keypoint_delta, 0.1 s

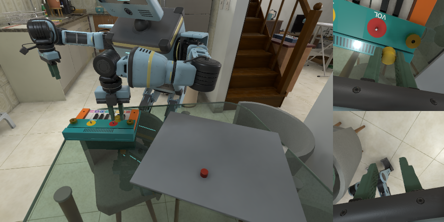R -547 337 814, 0 100 0, -77 0 64, 36. L -178 383 533, 1 100 1, 100 -1 7, 22. Base. Camera 479, 1 55 83, 100 -2 0

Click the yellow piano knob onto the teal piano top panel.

R500500500499500500499500500 L447501512490500498510500499 B500500500
